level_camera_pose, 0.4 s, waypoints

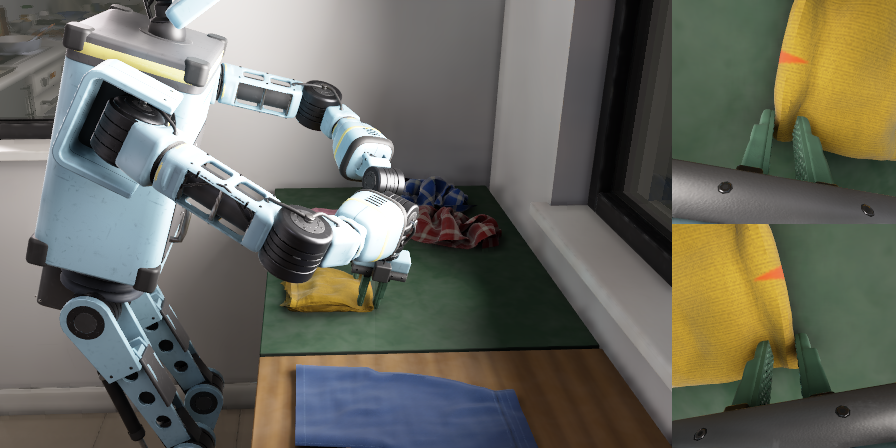R 68 715 1331, -22 97 12, 98 22 4, 22. L 60 713 1450, -20 97 -16, -98 -21 -5, 19. Base. Camera 1533, 0 38 93, 100 0 0
R517679583478597512598522504022 L515678612480597484402479495019 B500500500

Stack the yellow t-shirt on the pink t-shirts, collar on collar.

R516679583478597513598522504010 L514679612480597485402479495009
